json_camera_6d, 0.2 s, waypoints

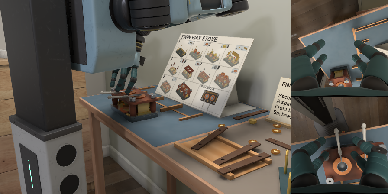R -87 -34 1040, -31 94 13, -34 -24 91, 54, tips 18 -36 131, 19 34 131, -19 34 131, -19 -34 131. L -127 -142 1364, 3 96 27, 98 -8 18, 59, tips 18 38 131, 19 -38 131, -19 -38 131, -19 38 131. Base. Camera 1179, -3 -96 -27
{"right": {"position": [-0.087, -0.034, 1.040], "rotation": [-0.886, -0.244, -0.395, -0.341, -0.235, 0.910], "gripper": 0.054, "thumb": [0.018, -0.036, 0.131], "index": [0.019, 0.034, 0.131], "middle": [-0.019, 0.034, 0.131], "ring": [-0.019, -0.034, 0.131]}, "left": {"position": [-0.127, -0.142, 1.364], "rotation": [-0.196, -0.259, 0.946, 0.980, -0.081, 0.181], "gripper": 0.059, "thumb": [0.018, 0.038, 0.131], "index": [0.019, -0.038, 0.131], "middle": [-0.019, -0.038, 0.131], "ring": [-0.019, 0.038, 0.131]}, "base": [0.000, 0.000, 0.000]}

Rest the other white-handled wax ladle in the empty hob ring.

{"right": {"position": [-0.063, -0.045, 1.055], "rotation": [-0.951, -0.301, -0.075, 0.008, -0.265, 0.964], "gripper": 0.070, "thumb": [0.018, -0.043, 0.131], "index": [0.019, 0.043, 0.131], "middle": [-0.019, 0.043, 0.131], "ring": [-0.019, -0.043, 0.131]}, "left": {"position": [-0.127, -0.142, 1.363], "rotation": [-0.196, -0.261, 0.945, 0.980, -0.080, 0.181], "gripper": 0.059, "thumb": [0.019, 0.038, 0.131], "index": [0.019, -0.038, 0.131], "middle": [-0.019, -0.038, 0.131], "ring": [-0.019, 0.038, 0.131]}, "base": [0.000, 0.000, 0.000]}
